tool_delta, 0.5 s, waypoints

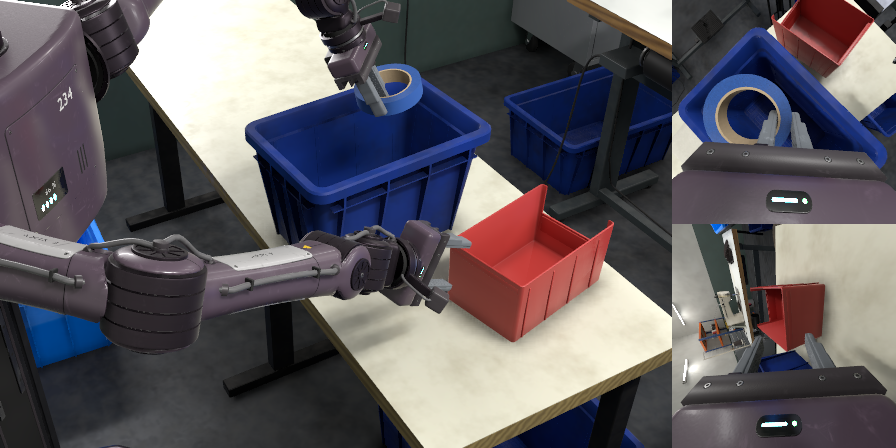R 164 866 1007, 64 51 57, -37 86 -34, 60. L 69 763 1287, 44 90 -2, -27 11 -96, 19. Camera 1043, 0 62 79, 100 1 0

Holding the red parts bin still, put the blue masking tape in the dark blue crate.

R502499501 L500501499500500500481
